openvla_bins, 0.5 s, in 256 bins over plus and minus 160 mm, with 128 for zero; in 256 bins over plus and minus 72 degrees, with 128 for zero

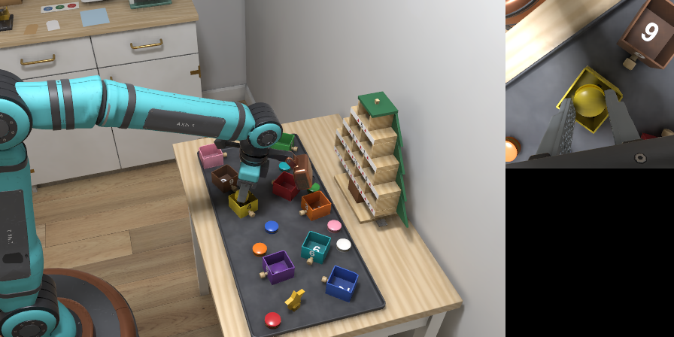R -25 60 1387, -20 71 68, 10 -68 73, 34. Camera 1050, -1 -73 -68

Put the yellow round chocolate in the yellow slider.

130 135 132 128 128 128 72
